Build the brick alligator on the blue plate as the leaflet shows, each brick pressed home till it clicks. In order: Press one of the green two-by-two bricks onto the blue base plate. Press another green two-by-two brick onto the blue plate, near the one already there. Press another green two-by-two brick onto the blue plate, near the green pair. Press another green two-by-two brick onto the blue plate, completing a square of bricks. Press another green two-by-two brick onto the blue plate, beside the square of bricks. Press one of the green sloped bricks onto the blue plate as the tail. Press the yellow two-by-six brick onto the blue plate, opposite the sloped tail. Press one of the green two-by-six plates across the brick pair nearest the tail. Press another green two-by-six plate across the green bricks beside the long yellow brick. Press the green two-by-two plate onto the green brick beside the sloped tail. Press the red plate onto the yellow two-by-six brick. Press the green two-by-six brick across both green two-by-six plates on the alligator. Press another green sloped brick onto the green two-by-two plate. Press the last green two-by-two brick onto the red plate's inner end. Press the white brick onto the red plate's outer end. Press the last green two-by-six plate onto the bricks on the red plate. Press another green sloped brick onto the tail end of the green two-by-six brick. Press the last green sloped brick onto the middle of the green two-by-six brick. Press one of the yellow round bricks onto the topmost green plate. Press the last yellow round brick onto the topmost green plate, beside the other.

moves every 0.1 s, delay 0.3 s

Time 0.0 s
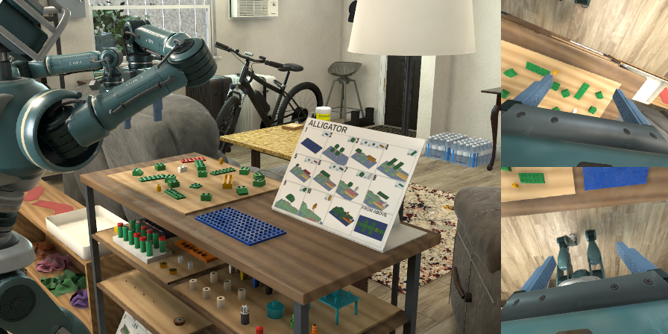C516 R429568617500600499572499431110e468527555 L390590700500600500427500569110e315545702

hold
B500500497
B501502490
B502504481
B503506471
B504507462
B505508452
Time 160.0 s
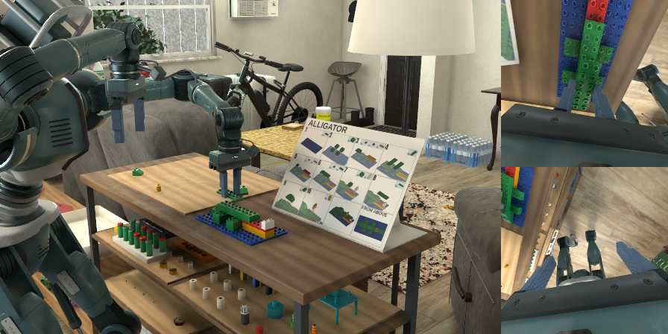C516 R431568560500600499482499402110e400526494 L485626625499600500420499440031e448557692

L527508468500499499500
L518511479500499499500
L509512490
hold
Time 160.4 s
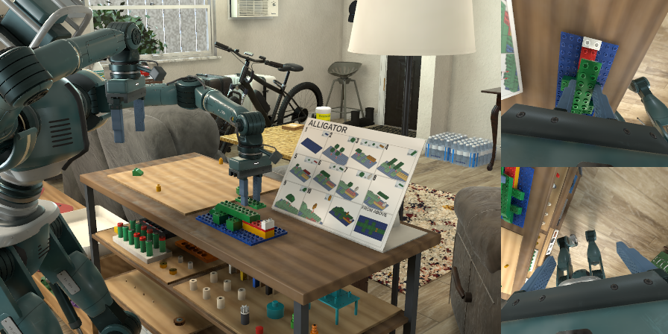C516 R431568560500600499482499402110e400526494 L499627608499600500421499438031e454559670

L501503501
hold
hold
L501503502
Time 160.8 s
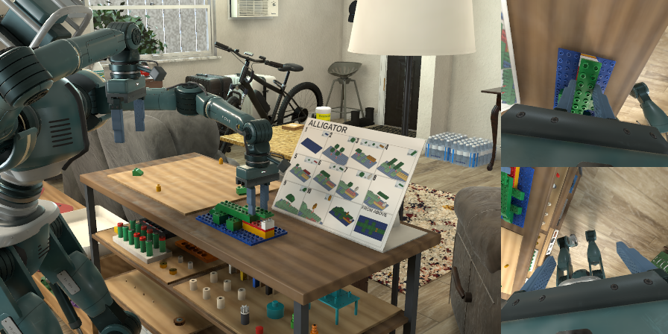C516 R431568560500600499482499402110e400526494 L502630604500600500422500437031e455563661

L501506502
L501507502
L500505501
hold
hold
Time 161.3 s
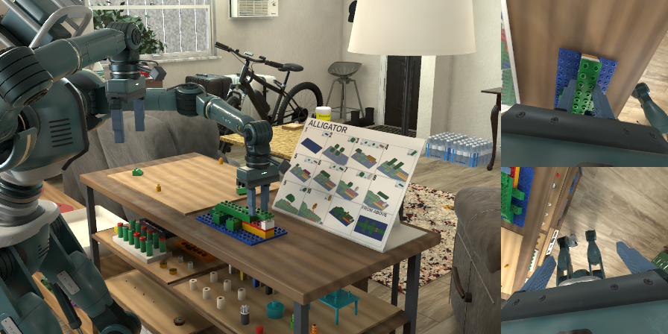C516 R431568560500600499482499402110e400526494 L502632604500600500422500438031e455564661

L499501499
hold
L499501500
L500501501
L501501500
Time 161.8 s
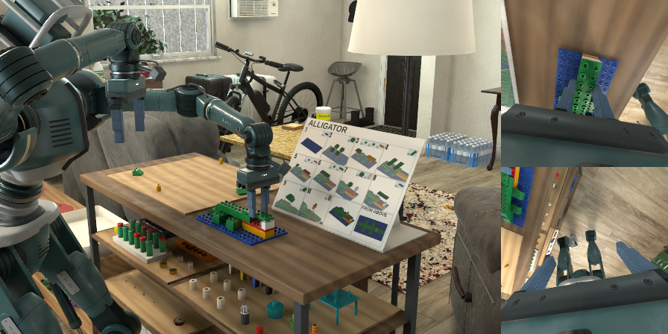C516 R431568560500600499482499402110e400526494 L502633604500600500422500437031e455564661

L501502499
L500504499
L500507500
L500509500
L500512500
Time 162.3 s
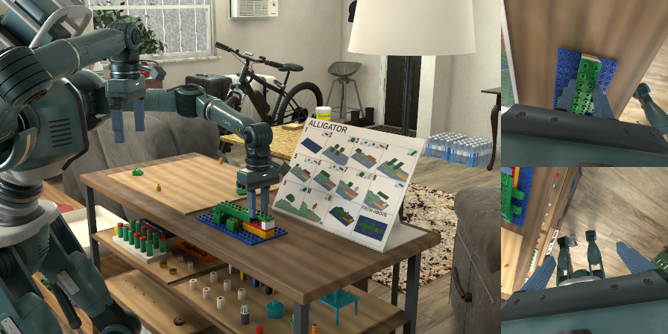C516 R431568560500600499482499402110e400526494 L502633604500600500422500437031e455564661

L500514500
L500514500
hold
hold
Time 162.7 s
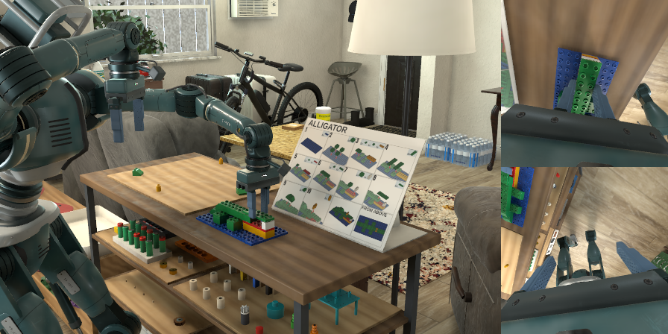C516 R430568560500600499482499402110e400526494 L502633604500600500422500437031e455565661

L500509500
L500506500
L499505500
hold
hold
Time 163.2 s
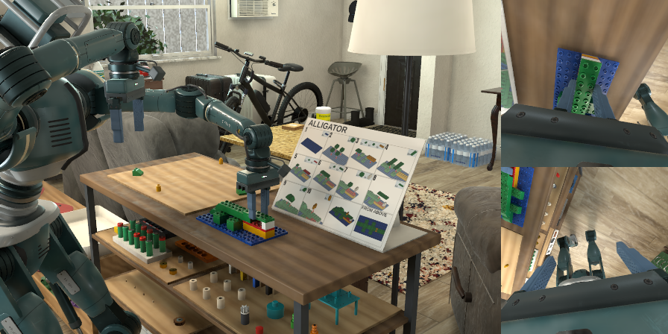C516 R430568560500600499482499402110e400526494 L502634604500600500422500437031e455565661

L500503500500500500505
L500501500500500500510
L500501500500500500509
L500498500
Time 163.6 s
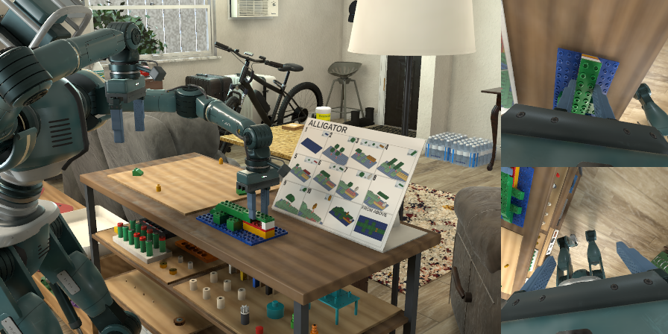C516 R430568560500600499482499402110e400526494 L502634604500600500422500437031e455565661

L499492500
L499486501500498500500
L499482511500488500500
L498481522500478500507
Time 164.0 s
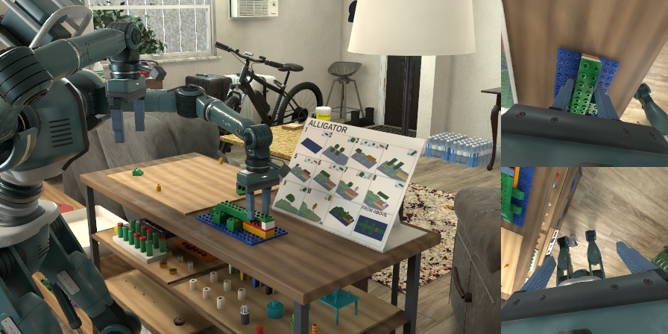C516 R431568560500600499482499402110e400526494 L502633604500600500422500437040e455565661

L496487530500471500500
L495494533500467500500e495489532
L495500535500466500500
L495501534500466501500
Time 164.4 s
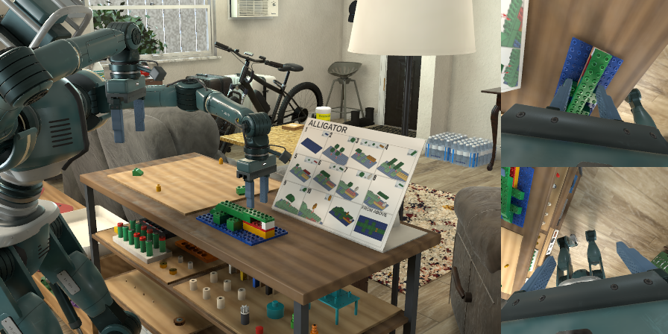C516 R431568560500600499482499402110e400526494 L501626612500600500443500418047e454559670

L495502535500466501500
L495503534500466500500
L495503534501465500500
L495503535501465500500
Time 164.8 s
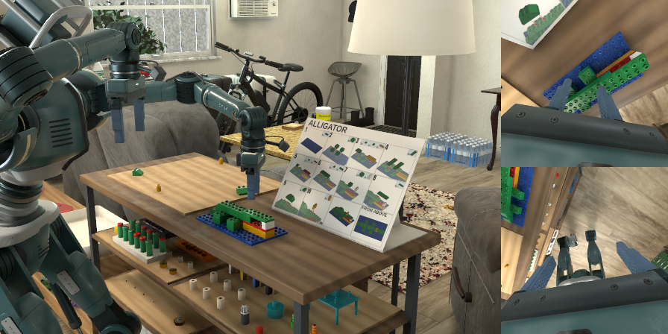C516 R431568560499600499482499402110e400526494 L499626625500600500484500401047e452557681

L495503535500466500500
L495503534500466500500
L495502534500466500500
L495502535500466501500
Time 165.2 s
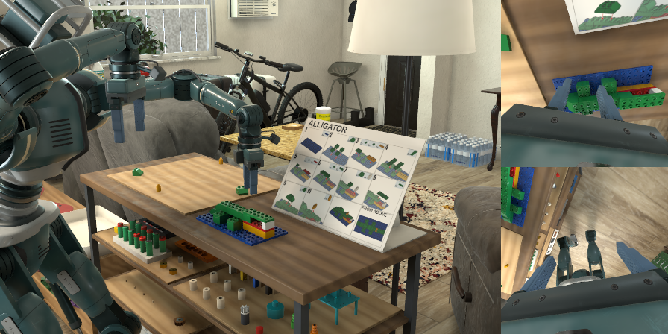C516 R431568560499600499482499402110e400526494 L497627641500600500535500406047e447557693

L495503535500466501500e485497521
L495503535501466500500
L495502534501466500500
L495502534500466500500
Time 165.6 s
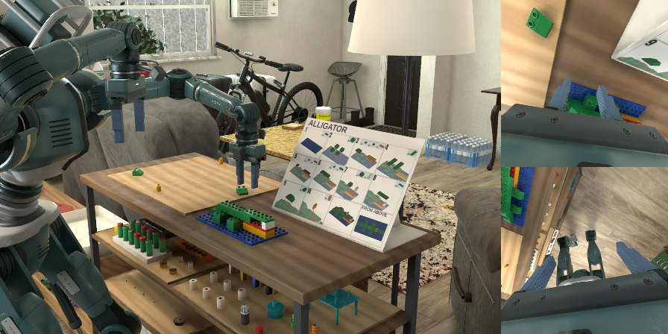C516 R431568560499600499482499402110e400526494 L495628656500600499577500436047e441557704

L495504534500466500500
L495506534500466500500
L495509533500468500500
L496512529501471500500
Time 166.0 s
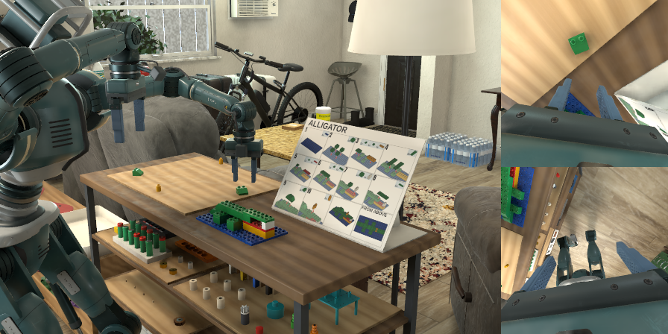C516 R431568560500600499482499402110e400527494 L493629671500600500598500482047e434557713

L497514521501479501500
L498513511500489501500
L499508505500496500500
hold
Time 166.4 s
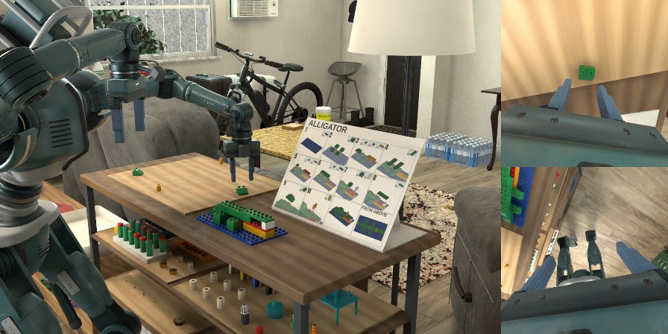C516 R431568560500600499482499402110e400527494 L491633684500600500596500528047e427559719

hold
L500500499
hold
hold
L500506500
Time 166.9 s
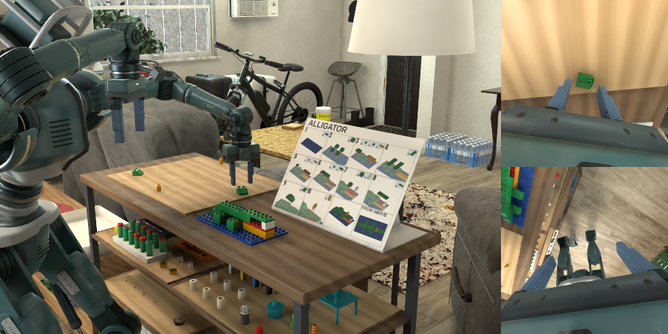C516 R431568560500600499482499402110e400527494 L491636686500600500594500533047e426560720

L501512500
L501514501500499500500
L500512500500499500491
L499508500
L500505500500500500460
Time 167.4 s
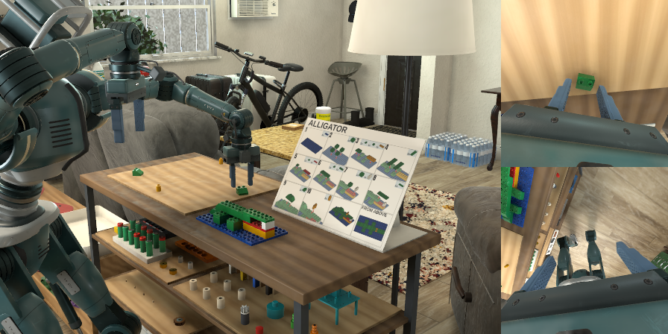C516 R431568560500600499482499402110e400527494 L491639686500600500594500533047e427561719

L501502500500500500462
hold
hold
L500500500
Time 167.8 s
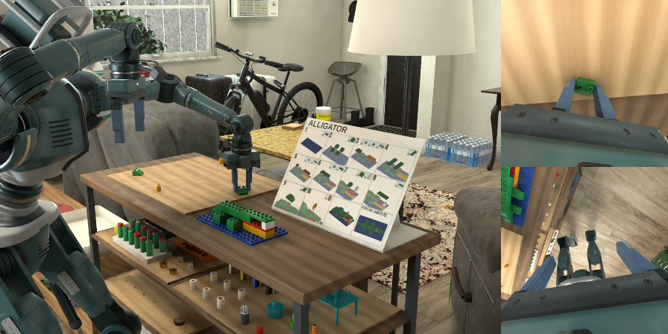C516 R431568560500600499482499402110e400527494 L491642686500600500594500534031e428562719

L500494499500502500500e498494500
L500487497500505500500
L499480490500514500500
L497478483500524500500
L497482478500530500500
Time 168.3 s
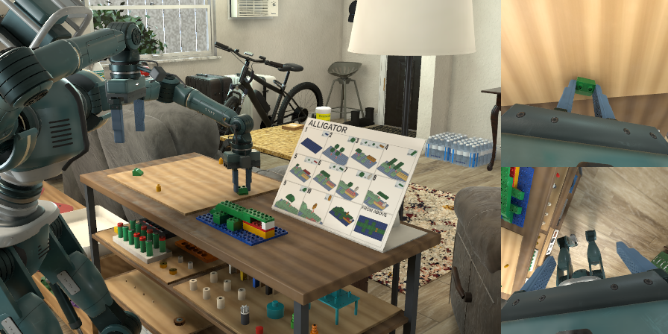C516 R431568560499600499482499402110e400527494 L491642686500600500594500533030e428561718

L497487476500532500500
L497491476499534500500
L496493477499534500500
L496494476500534501500e508496492
